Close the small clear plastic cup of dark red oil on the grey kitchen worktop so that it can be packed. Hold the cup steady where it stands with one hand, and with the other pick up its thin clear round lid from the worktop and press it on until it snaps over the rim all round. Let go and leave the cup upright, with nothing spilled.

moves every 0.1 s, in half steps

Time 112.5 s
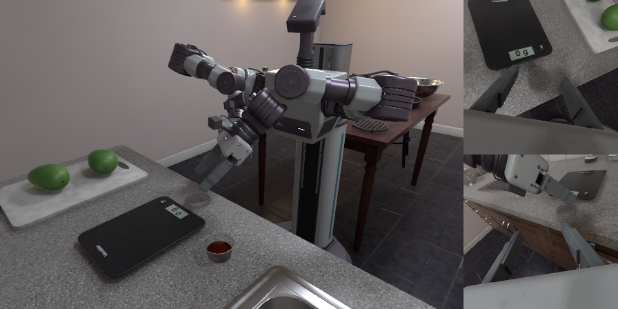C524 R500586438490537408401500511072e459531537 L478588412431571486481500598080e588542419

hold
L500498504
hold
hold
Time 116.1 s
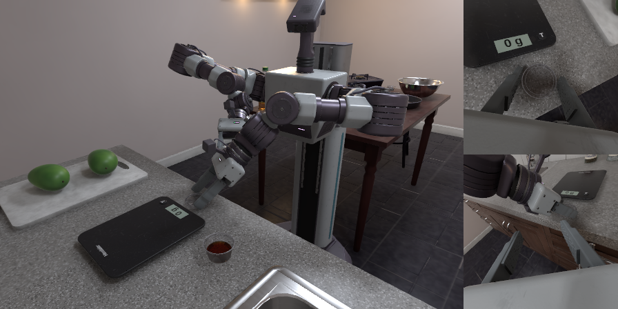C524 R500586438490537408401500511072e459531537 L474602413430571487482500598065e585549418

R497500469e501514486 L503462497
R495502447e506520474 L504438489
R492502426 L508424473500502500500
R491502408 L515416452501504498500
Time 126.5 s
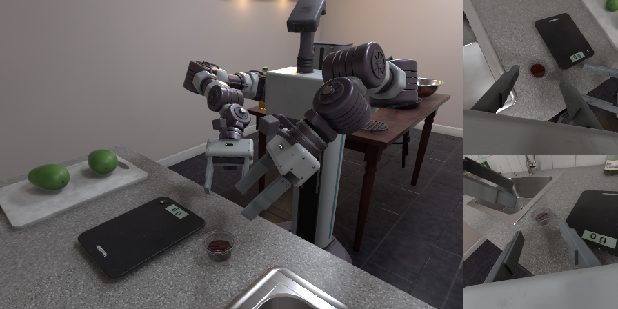C524 R494583390490538408401500511068e474543512 L502574366430571493490501600078e590534422

R502494512 L500498504
hold
hold
hold
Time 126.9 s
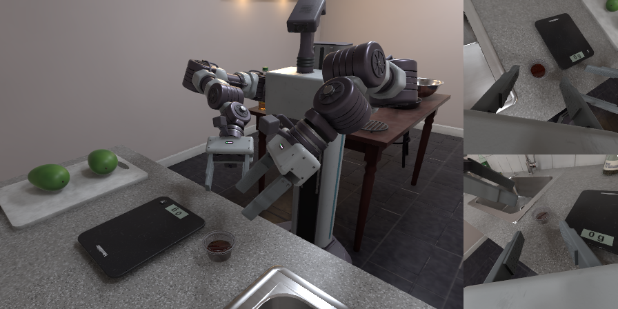C524 R494583391490538408401500511068e473542513 L502574366430571493491501600078e590534422

hold
hold
R499498502 L500498504
R500498500
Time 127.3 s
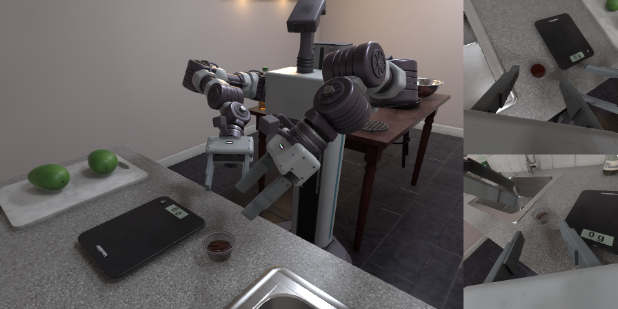C524 R494583391490538408401500511068e473542513 L502574366430571493490500600078e590534422

R500500500
L500498504
hold
hold
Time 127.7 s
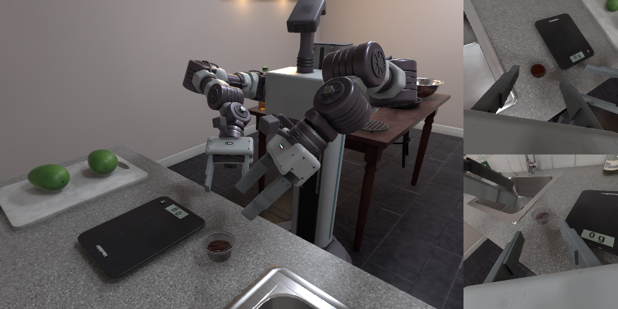C524 R494583391490538408401500511068e473543513 L502574366430571493490501600078e589534422

hold
hold
hold
hold
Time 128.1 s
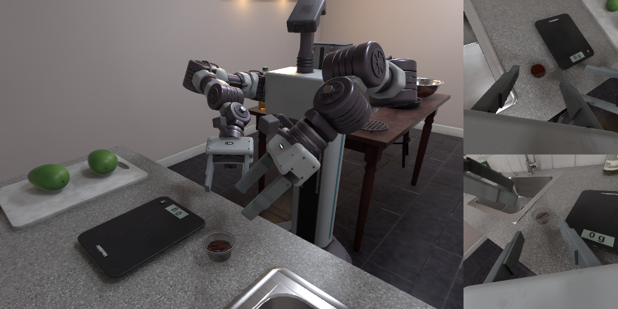C524 R494583391490538408401500511068e473543513 L502574366430571493491501600078e589534422

hold
hold
hold
hold
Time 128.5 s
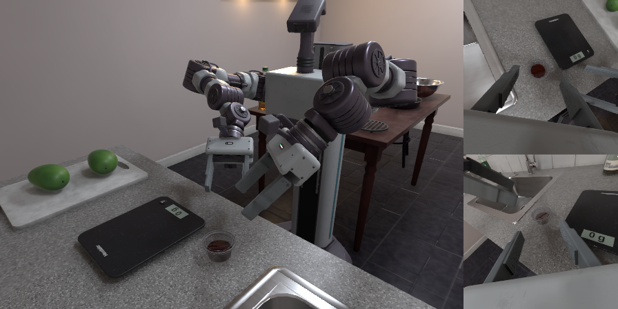C524 R494583391490538408401500511068e473543513 L502574366430571493491501600078e589534422

hold
hold
hold
hold
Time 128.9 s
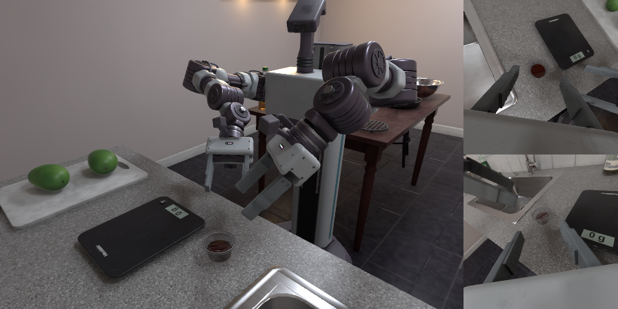C524 R494583391490538408401500511068e473543513 L502574366430571493491501600078e589534422

done
